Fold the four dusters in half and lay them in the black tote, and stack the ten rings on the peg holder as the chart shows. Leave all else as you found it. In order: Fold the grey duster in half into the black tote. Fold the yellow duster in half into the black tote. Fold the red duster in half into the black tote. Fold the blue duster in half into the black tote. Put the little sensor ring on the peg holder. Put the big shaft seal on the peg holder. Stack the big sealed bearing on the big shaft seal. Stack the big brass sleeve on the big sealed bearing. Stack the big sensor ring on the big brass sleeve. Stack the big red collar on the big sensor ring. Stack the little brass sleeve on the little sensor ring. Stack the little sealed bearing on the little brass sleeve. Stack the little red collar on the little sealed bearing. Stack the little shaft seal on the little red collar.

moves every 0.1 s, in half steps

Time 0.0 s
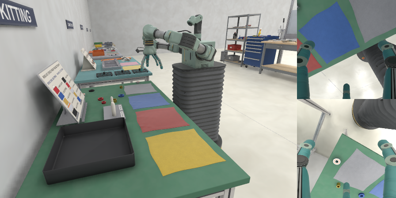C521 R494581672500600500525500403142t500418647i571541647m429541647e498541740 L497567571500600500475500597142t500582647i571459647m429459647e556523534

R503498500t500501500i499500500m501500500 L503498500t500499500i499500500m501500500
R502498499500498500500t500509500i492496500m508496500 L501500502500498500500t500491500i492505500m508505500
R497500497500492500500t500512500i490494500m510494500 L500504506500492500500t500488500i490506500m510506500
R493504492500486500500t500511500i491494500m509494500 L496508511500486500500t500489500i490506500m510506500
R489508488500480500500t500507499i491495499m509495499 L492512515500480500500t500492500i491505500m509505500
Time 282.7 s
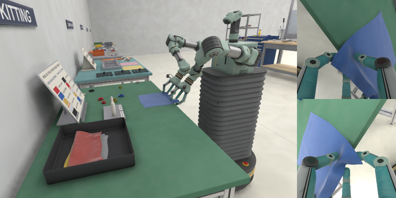C521 R526622580439578486576563518037t500474647i523514647m477513647e546528637 L537622541439578486424437483035t500527647i523487647m479488647e581529497

R504492502t500505500i496498500m504498500 L504492502t500495500i496503500m505503500
R504492502t500505500i496497500m504498500 L504492502t500495500i496503500m505503500
R501492502t500505500i496497500m504497500 L503492503t500495500i496502500m505503500
R503492503t500505500i496497500m504497500 L501492502t500495500i496502500m505503500
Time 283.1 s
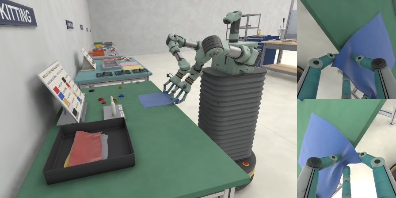C521 R527621580439578486576563518026t500480647i519511647m482511647e546527637 L537621541439578486424437483023t500520647i518490647m485491647e581528497

R501492502t500505500i496498500m505497500 L503492500t500495500i495502500m505503499
R504492502t500505500i495498500m505497500 L503492500t500495500i496502500m505503499
Rt500505500i495498500m505497500 Lt500495500i495503500m505503500
R504496502t500505500i495497500m505497500 L504496502t500495500i495503500m504503500
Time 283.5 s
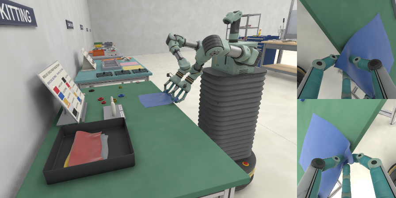C521 R527620580439578486576563518014t500486647i514508647m487507647e546526637 L537620541439578486424437483011t500514647i513492647m491494647e582528497

R504498502t500505500i495497500m505497500 Lt500495500i495503500m504503500
Rt500506500i495497500m506497500 L504498502t500495500i495503500m505503500
R504500502t500506499i495497499m506497499 L504500502t500494500i495503500m505503500
Rt500507499i494496499m507496498 Lt500494499i495503499m506504499
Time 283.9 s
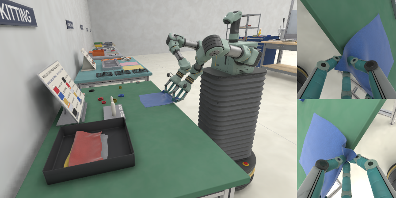C521 R527620580439578486576563518005t500491648i510506648m490506649e546526637 L538620541439578486424437483002t500510648i508495648m493496648e582528497

Rt500505499i494496499m508495498 Lt500492498i494504499m507504498
R504498502t500502499i493495499m504497498 Lt500497498i493504499m504502498
Rt500508496i491494495m510494494 Lt500494497i495503497m506504496
Rt500515492i484490489m518489488 L503498500t500487494i488507492m514509491
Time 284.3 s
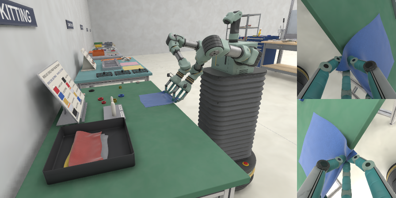C521 R528620581439578486576563518004t500491648i508505649m491505649e546527637 L538620541439578486424437483001t500510649i507495649m494496649e582528497

Rt500521489i477487483m525485483 Lt500481491i481512486m521513486
Rt500521488i476486482m526485481 Lt500478488i477515482m526516481
hold
Ri477485483m524484482
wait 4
L501498502
hold
hold
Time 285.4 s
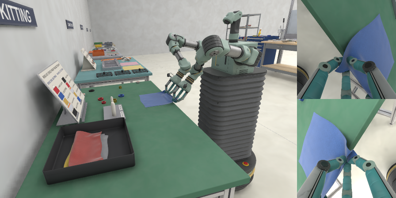C521 R528620581439578486576563518002t500492648i507506648m493506649e546527637 L538620541439578486424437483000t500508648i506494648m495496649e582528497

hold
R500494500 L501494502
R500490500 L500492500
R499486498 L498486501502500499500
R497482500499502498500 L497482500
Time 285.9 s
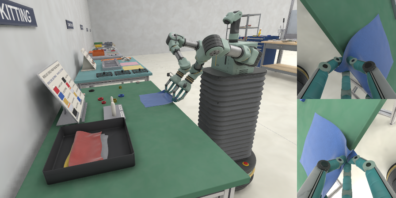C521 R527619580439578486576563518001t500492648i507506648m493506649e546526637 L537619541439578486424438483000t500508648i506494648m495496649e582527497

R497476500500502497500 L496476498502500499500
R496472498 L494474500500500497500
R495470497500500497500 L494470500502500496500e512474495
R493468498500500497500 L492468499502500496500
